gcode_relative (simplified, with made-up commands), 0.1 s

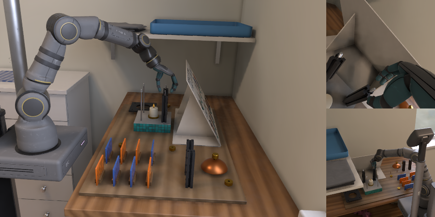R 484 292 1000, 0 0 -100, 100 6 0, 36, tips 13 15 104, 20 63 105, 6 64 105. Base. Camera 544 -898 1344, -5 94 -34, 100 7 3

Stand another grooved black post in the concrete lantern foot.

G91 G1 X5.6 Y-17.0 Z4.0 A0.0 B0.0 C0.0 S38.0
